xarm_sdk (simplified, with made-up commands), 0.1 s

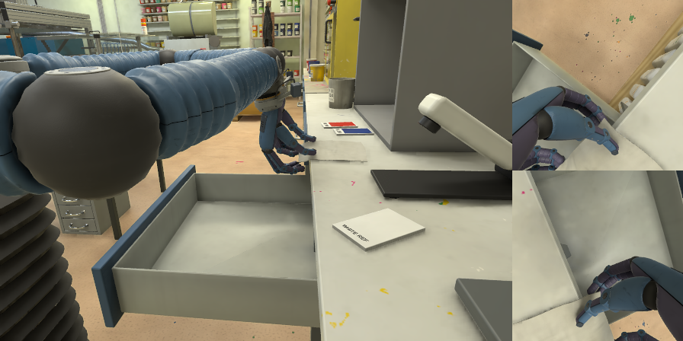R 765 292 860, 70 31 -64, -59 -26 -77, 33, tips 15 17 144, 23 65 142, 6 65 142, -10 65 137. L 770 425 861, 76 -11 -65, 64 -9 76, 31, tips 15 -19 144, 23 -65 142, 6 -66 142, -10 -65 137. Camera 748 -465 1111, -12 93 -35, 99 12 -3
right.set_servo_cartesian([765.2, 291.9, 860.0, -129.9, -0.3, -66.3])
right.set_gripper_position(239)
right.move_thumb(15.3, 17.4, 144.4)
right.move_index(22.9, 64.7, 142.1)
right.move_middle(5.8, 65.4, 141.8)
right.move_ring(-10.3, 64.9, 137.4)
left.set_servo_cartesian([769.8, 424.6, 861.2, 130.2, 0.0, 81.7])
left.set_gripper_position(227)
left.move_thumb(15.3, -19.5, 144.4)
left.move_index(22.7, -65.1, 142.0)
left.move_middle(6.3, -65.8, 141.7)
left.move_ring(-10.3, -64.8, 137.4)

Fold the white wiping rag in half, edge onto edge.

right.set_servo_cartesian([759.5, 291.8, 862.0, -130.0, -0.3, -66.2])
right.set_gripper_position(175)
right.move_thumb(15.3, 22.4, 144.4)
right.move_index(22.9, 59.7, 142.1)
right.move_middle(5.8, 60.4, 141.8)
right.move_ring(-10.3, 59.9, 137.4)
left.set_servo_cartesian([764.4, 425.5, 863.0, 130.3, -0.1, 81.7])
left.set_gripper_position(168)
left.move_thumb(14.3, -24.5, 144.4)
left.move_index(22.7, -60.1, 142.0)
left.move_middle(6.3, -61.8, 141.7)
left.move_ring(-10.3, -59.8, 137.4)
